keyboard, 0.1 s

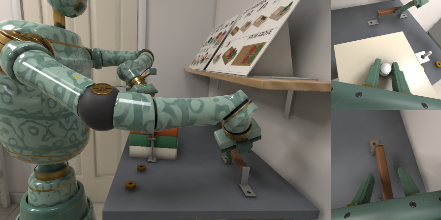R 232 251 571, 33 75 58, 91 -41 2, 50. L -24 178 756, 60 69 -40, -56 0 -83, 23. Base. Camera 335, 1 22 98, 100 -4 0

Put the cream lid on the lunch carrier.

R> f4 w2 L> x23
